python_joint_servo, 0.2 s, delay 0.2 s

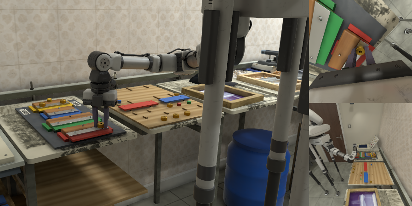R joints 27 72 -92 121 74 -97 136, 575 234 47, -1 0 -100, -68 -73 0, 25. Torso joints 667. Base. Camera -467 753 478, 78 -56 -29, -58 -82 3
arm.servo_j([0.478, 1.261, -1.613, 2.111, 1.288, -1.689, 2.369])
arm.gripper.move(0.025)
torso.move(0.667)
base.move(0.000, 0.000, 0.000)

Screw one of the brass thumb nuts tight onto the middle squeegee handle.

arm.servo_j([0.479, 1.228, -1.593, 2.112, 1.262, -1.727, 2.710])
arm.gripper.move(0.040)
